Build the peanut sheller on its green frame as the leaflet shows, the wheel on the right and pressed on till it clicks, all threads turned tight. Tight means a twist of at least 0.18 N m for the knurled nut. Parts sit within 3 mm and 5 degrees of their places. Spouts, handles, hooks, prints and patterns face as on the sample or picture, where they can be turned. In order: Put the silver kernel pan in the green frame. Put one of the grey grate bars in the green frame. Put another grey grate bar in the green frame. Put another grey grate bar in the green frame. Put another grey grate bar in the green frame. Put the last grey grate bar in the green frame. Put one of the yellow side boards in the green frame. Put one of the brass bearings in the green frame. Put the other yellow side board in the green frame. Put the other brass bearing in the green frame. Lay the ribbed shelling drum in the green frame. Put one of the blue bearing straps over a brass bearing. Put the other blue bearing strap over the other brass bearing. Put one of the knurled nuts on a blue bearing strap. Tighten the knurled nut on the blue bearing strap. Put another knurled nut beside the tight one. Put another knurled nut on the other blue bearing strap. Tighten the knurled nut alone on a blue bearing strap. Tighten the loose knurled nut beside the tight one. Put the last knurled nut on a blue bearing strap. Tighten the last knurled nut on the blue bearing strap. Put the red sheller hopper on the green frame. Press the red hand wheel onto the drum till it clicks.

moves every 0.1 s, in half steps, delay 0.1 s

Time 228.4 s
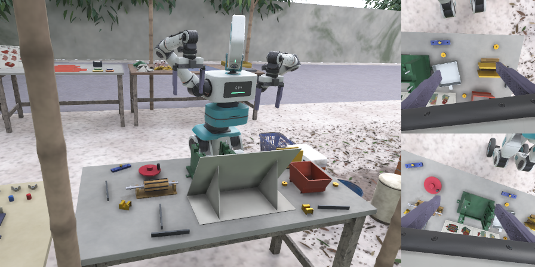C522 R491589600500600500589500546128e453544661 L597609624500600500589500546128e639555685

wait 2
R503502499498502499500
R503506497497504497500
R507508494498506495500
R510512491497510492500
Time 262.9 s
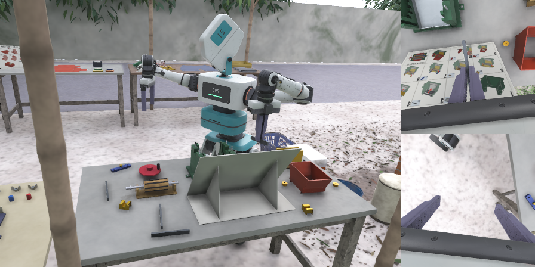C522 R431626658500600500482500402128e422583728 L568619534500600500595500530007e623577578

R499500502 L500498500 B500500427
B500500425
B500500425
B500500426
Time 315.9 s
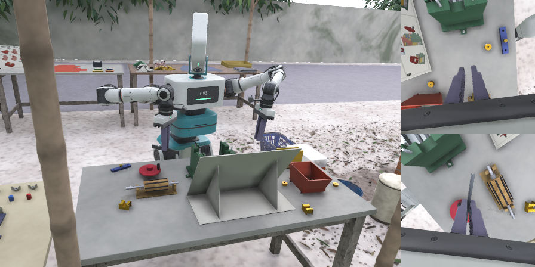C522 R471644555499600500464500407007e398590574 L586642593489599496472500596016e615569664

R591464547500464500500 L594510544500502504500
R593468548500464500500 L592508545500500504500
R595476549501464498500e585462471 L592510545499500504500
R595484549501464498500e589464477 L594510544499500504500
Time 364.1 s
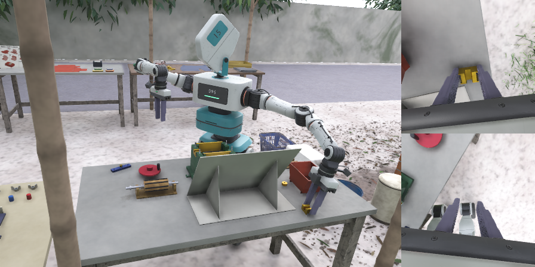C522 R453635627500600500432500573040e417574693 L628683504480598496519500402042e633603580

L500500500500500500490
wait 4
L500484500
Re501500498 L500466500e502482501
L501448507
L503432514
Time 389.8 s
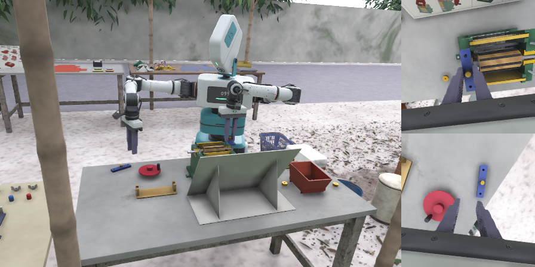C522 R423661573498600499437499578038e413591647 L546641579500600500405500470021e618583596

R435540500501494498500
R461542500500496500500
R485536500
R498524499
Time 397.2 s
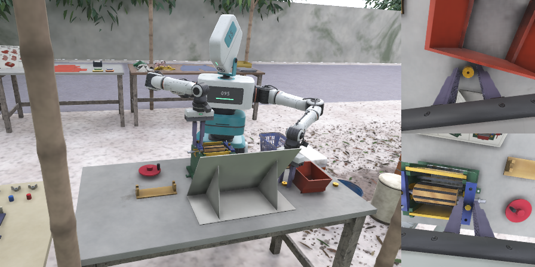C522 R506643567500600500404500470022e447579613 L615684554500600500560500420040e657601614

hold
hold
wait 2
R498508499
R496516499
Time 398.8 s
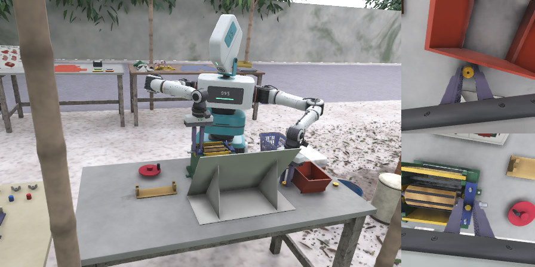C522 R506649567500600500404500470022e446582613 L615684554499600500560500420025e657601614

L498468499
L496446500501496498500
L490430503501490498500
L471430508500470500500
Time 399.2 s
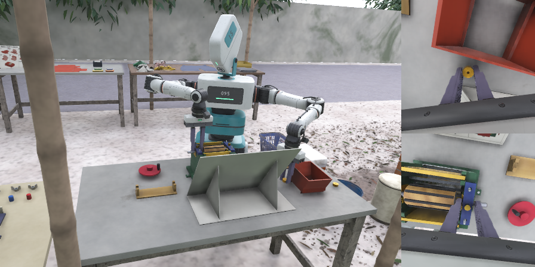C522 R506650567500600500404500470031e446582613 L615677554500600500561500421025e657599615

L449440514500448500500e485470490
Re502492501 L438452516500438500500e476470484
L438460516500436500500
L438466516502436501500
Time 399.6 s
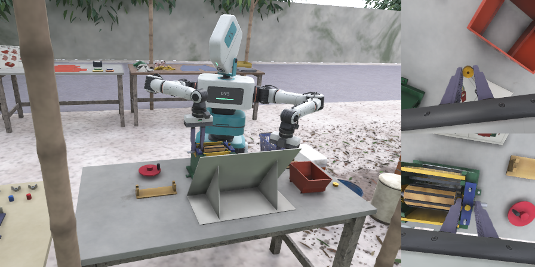C522 R506650567500600500404500470031e446581613 L605663556500600499584500446025e655593613

R500498500 L438466516502436501500
R500488500 L438466516500436500500
R500472500 L439466517500436500500e466474482
R501460503 L438466516499436502500e465472484
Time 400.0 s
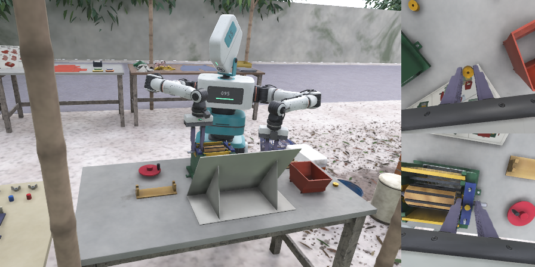C522 R506648567500600500404500470031e446580613 L591656559501600500600499493025e648589608

R496454505 L438466516499436502500e465472486
R472466517 L438466516500436500500
R444486532 L438466516502436501500
R431516539 L437466518499436502500
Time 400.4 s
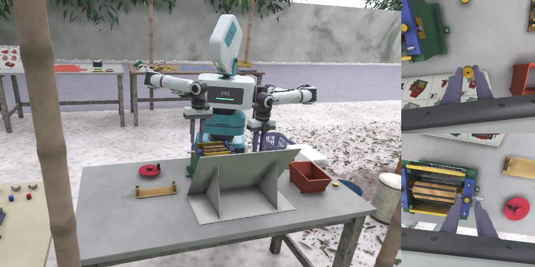C522 R503640569500600500405500470031e444577615 L577648563501600500591500541025e639582604

R432544542 L438466516499436502500
R443566535 L438464516500436500500
R455578525 L438466516500436500500e448466494
R467572519 L439468517500436500500e449466497
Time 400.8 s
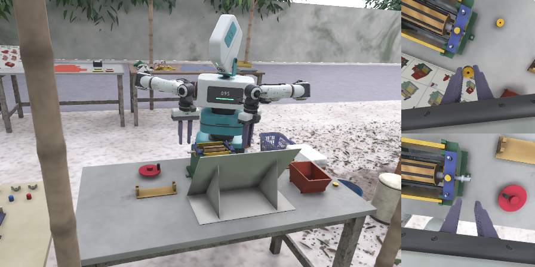C522 R489648577501600500405500470031e430582625 L563640566500600500561500579025e629577601

R475560514 L442472516499438502500e451472498
R484544509 L452490511499450502500e462484498
R491530507 L467512508500466500500e474496496
R497514503 L483522504500482500500
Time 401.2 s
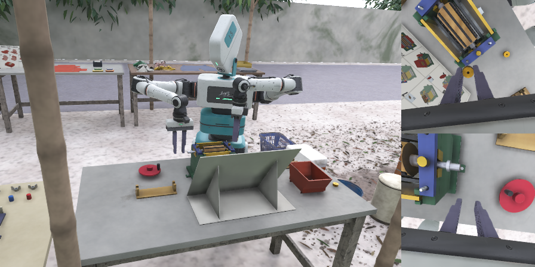C522 R483662580500600500404500470031e425588628 L550635570500600500521500598025e619571601

L496526500
L502516501
hold
L500500500
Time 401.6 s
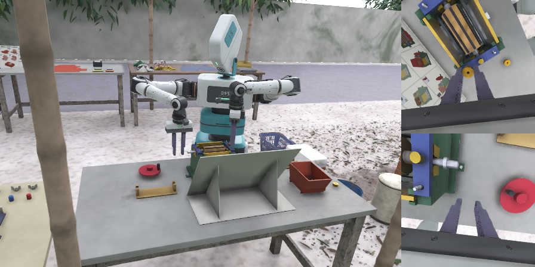C522 R482664580500600500404500470031e425589628 L548640570500600500513500599025e617572600

hold
hold
L500506500
L500512500
L501514498
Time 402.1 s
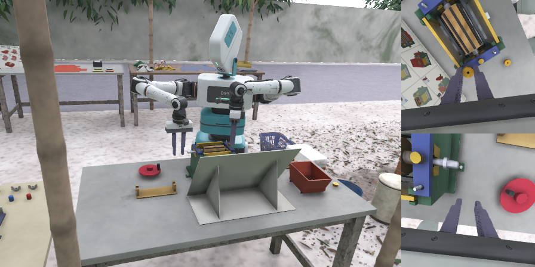C522 R482664580500600500404500470031e425589628 L548640570500600500513500599025e617573600

L501512498
L500506500
hold
L500500500
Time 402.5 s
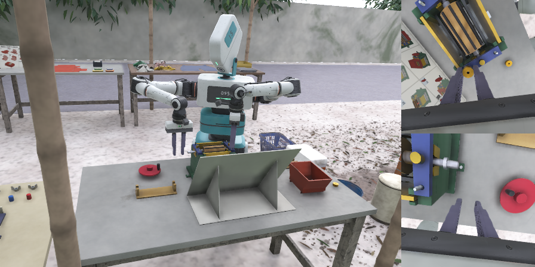C522 R482664580500600500404500470031e425589628 L548643570500600500513500599025e617574599

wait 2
L500502500
L500504500
L500508500
L500510500500508500500
L500506500502546501500
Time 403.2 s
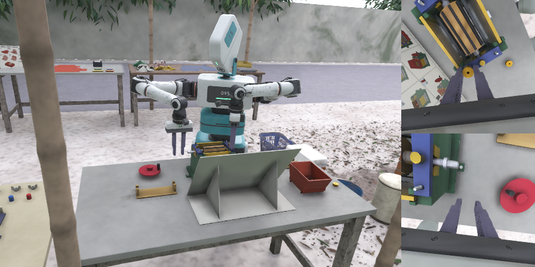C522 R482664580500600500404500470031e425589628 L548644570500600500513500599025e617574599

L500502500501588503500e504514495
L500502500501608503500
L500502500502612501500
L500502500500612500500e501516496
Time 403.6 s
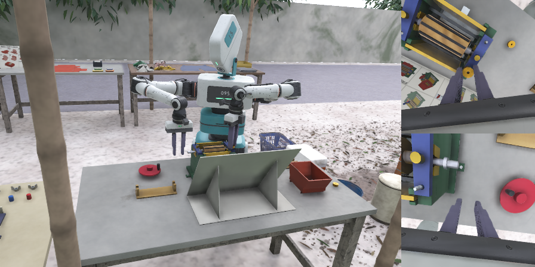C522 R482664580500600500404500470031e425589628 L548645570500600500564500576025e618577598

L500502500500610500500
L500502500500610500500
L500502500502612501500e501512496
L500502500500612500500
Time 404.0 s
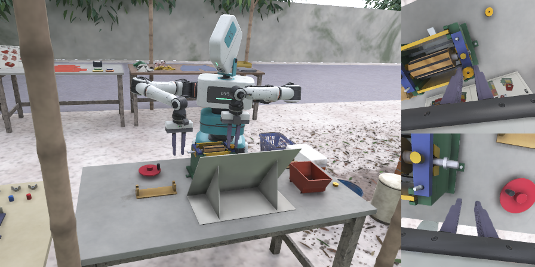C522 R482664580500600500404500470031e425589628 L548645570500600500600500502025e619581597

L500502500500610500500
L500502500500610500500
L500502500500612500500e501510498
L500502500500612500500
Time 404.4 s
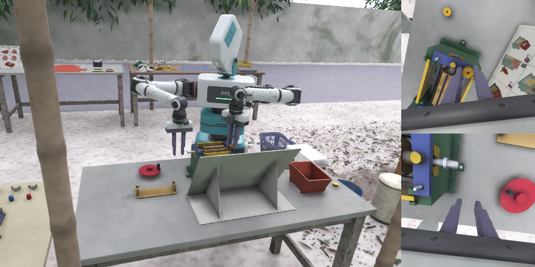C522 R482664580500600500404500470031e425589628 L548645570500600500567500426025e619584596

L501502498500612500500
L501502498500612500500e499508497
L501502498500610500500
L501502498500610500500
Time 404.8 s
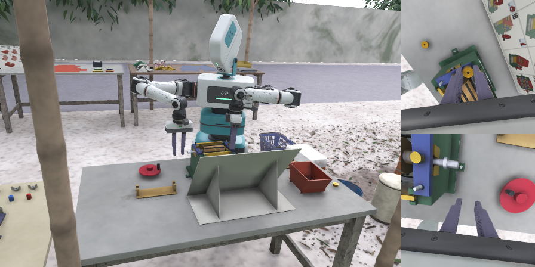C522 R482663580500600500404500470031e425589628 L548645570500600500487500401025e618586596

L501502498500612500500
L501502498500612500500e498504499
L501502498500610500500
L499502497500610500500
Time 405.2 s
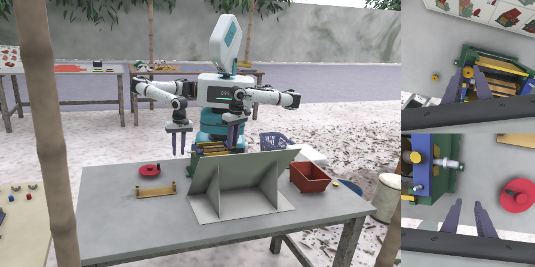C522 R482664581500600500404500470031e425589628 L548645570500600500417500445025e618588595

L499502497500612500500
L499502497500612500500e498504499
L498502499500610500500
L498502499500610500500
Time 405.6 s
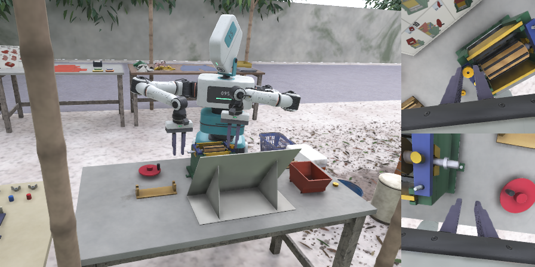C522 R482664581500600500404500470031e425589628 L548645570500600500404500527025e618590595

L498502499500604500500
L498502499500564500500e500500500
L498502499500522500500
hold
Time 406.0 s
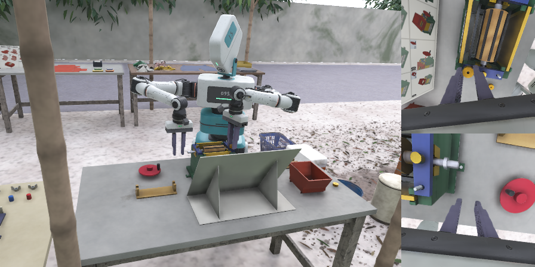C522 R482663580500600500404500470031e425589628 L548645570500600500443500582025e618592595

hold
L498502499500500500510
L498502499500500500507
hold
hold
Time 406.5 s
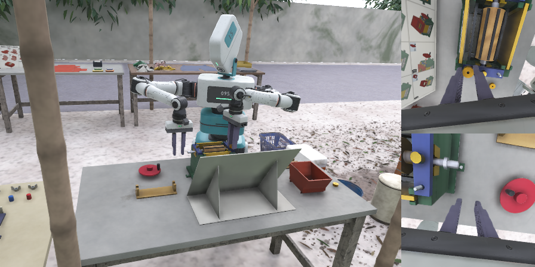C522 R482664581500600500404500470031e425589628 L548645570500600500445500583028e618591595

L500500500500496500500
L502490501500478500500
L502482501500454500500
L500486500500422500500
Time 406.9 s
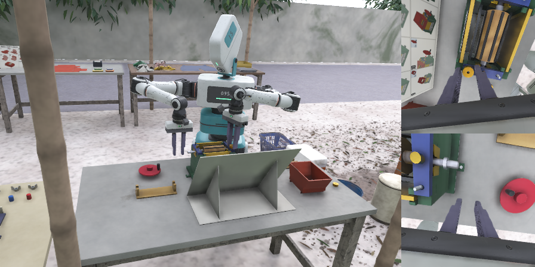C522 R482664580500600500404500470031e425589628 L548644570500600500435500576032e618591595

L500496500500396500500e499486502
L500500500500388500500
L500500500500386500500
L500500500500384500500
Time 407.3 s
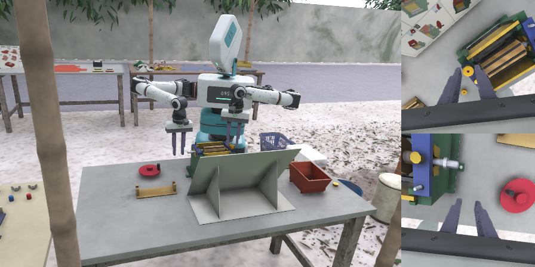C522 R482664580500600500404500470031e425589628 L548643570500600500400500508032e618589595

L500500500500384500500e501486503
L500500500500386500500
L500500500500386500500
L500500500500384500500e501488503
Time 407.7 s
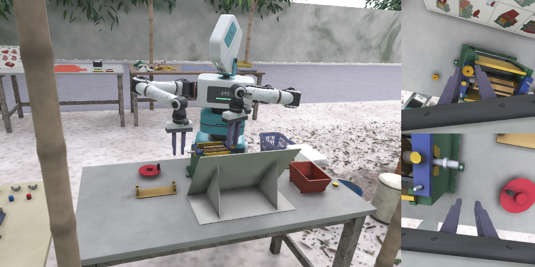C522 R482664580500600500404500470031e425589628 L548643570500600500430500428032e618587596

L500500500500384500500
L500500500500384500500
L500500500500386500500e497484503
L500500500500386500500
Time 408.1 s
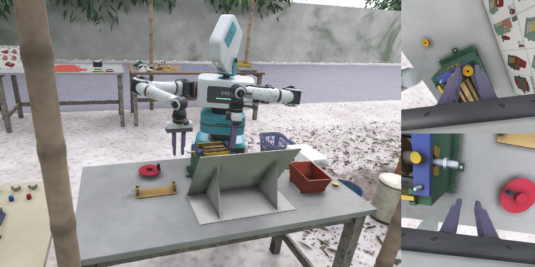C522 R482664580500600500404500470031e425589628 L548643570500600500512500401032e618585596

L500500500500384500500
L502500501502384501500e499488502
L500500500502386501500
L500500500500386500500
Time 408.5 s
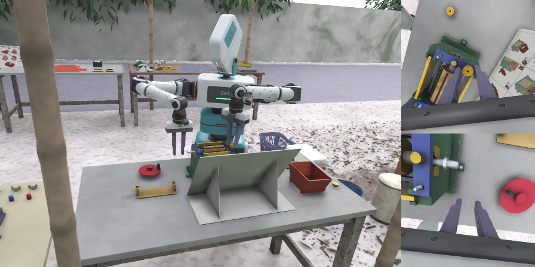C522 R482663580500600500404500470031e425589628 L548642570500600500585500447032e618582597

L500500500500384500500e498482506
L500500500500384500500
L500498500500386500500
L500500500500386500500e498480506
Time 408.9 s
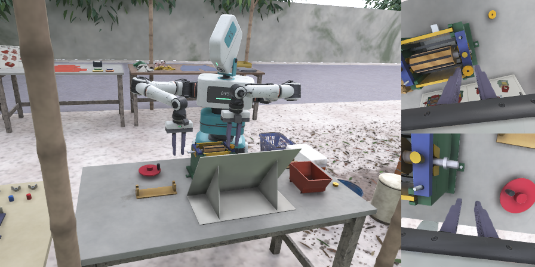C522 R482664580500600500404500470031e425589628 L548643570500600500595500532032e618578598

L500500500500384500500
L499500502500384500500
L500502500500390500500e499482508
L498508499499412502500
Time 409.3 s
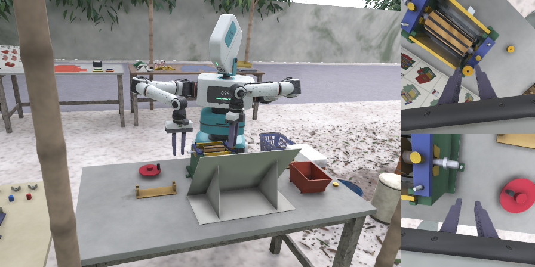C522 R482664580500600500404500470031e425589628 L548643570500600500536500593032e618574599

L500516500500440500468
L502512501500470500500
L500504500500490500500
hold
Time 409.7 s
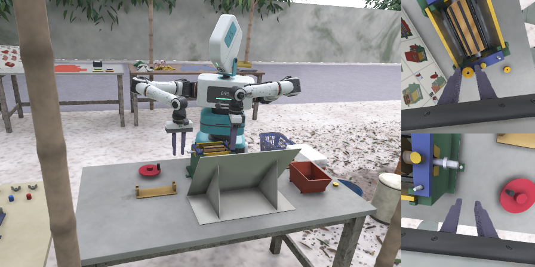C522 R482664580500600500404500470031e425589628 L548645570500600500498500600027e617573600

hold
hold
L500500500500508500500
L500500500500550500500
L500500500500594500500e504512495
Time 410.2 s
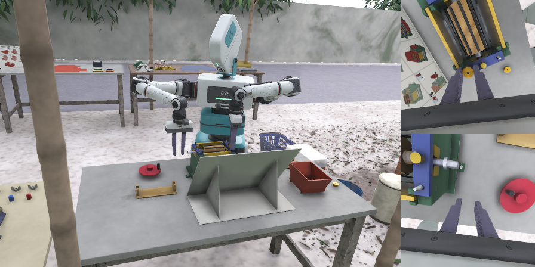C522 R482664580500600500404500470031e425589628 L548645570500600500500500600025e617573599

L500500500500612500500
L500500500500614500500
L500500500500616500500e501514496
L500500500500616500500
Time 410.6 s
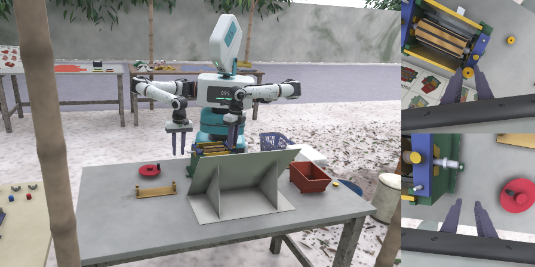C522 R482664580500600500404500470031e425589628 L548645570500600500571500570025e618577598

L500500500500616500500
L500500500500616500500
L500500500500614500500e501512496
L500500500500614500500
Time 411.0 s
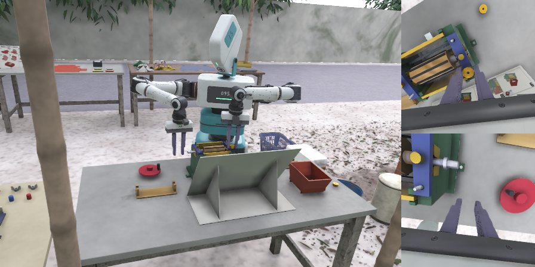C522 R482664580500600500404500470031e425589628 L548645570500600500599500489025e618581597

L500500500500616500500
L500500500500616500500e499512497
L500500500500616500500
L500500500500616500500
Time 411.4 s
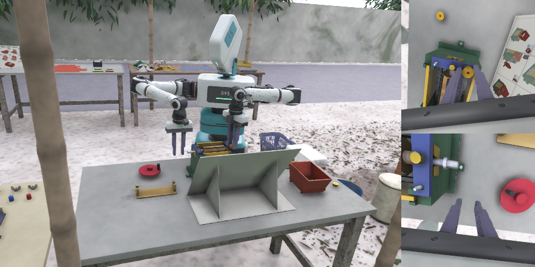C522 R482664580500600500404500470031e425589628 L548645570500600500554500416025e619584596

L500500500500616500500e499508497
L500500500500614500500
L500500500500614500500
L500500500500616500500e501510498
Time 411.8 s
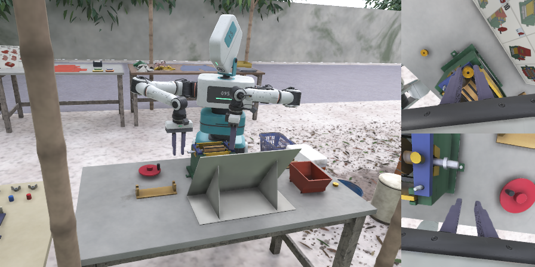C522 R482664580500600500404500470031e425589628 L548645570500600500469500405025e619586596

L500500500500616500500
L500500500500616500500e496504499
L500500500500616500500
L500500500500616500500
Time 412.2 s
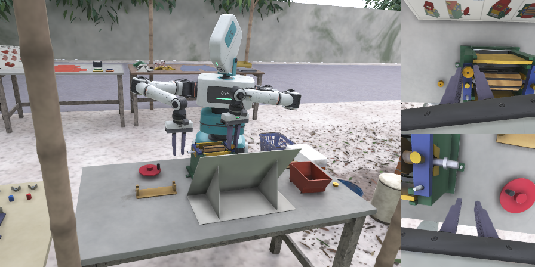C522 R482664580500600500404500470031e425589628 L548645570500600500407500464025e618588595

L500500500500616500500
L500500500500616500500e498502499
L500500500500614500500
L500500500500606500500
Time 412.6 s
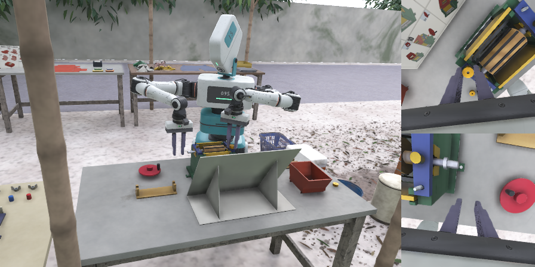C522 R482664580500600500404500470031e425589628 L548645570500600500414500550025e618590595

L500500500500566500500
L500500500500524500500
hold
hold
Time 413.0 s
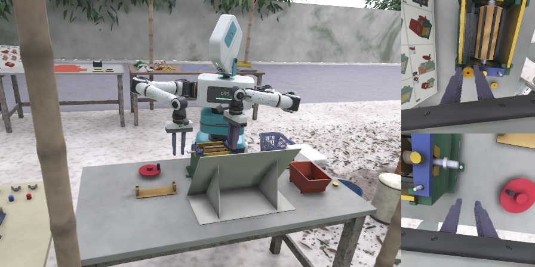C522 R482664580500600500404500470031e425589628 L548645570500600500450500586025e618592595

L500500500500498500510
L500500500500498500507
L500500500500500500500
hold
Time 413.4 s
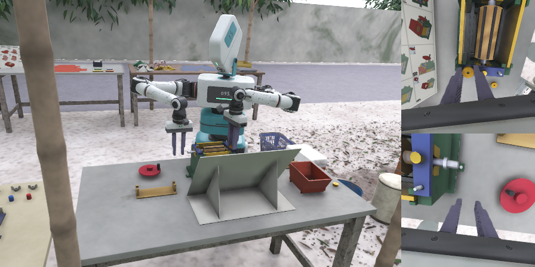C522 R482664580500600500404500470031e425589628 L548645570500600500449500586025e618592595

hold
hold
L500498500500496500500
L500492500500478500500
